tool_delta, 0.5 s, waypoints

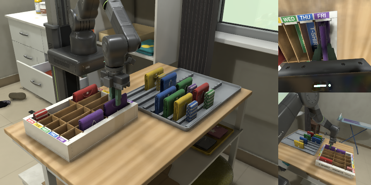R -87 534 972, 0 100 0, 78 0 -63, 15. Base. Camera 638, 0 45 89, 100 -1 0

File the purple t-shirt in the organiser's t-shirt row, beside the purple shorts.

R500499513500500500519 B500501500
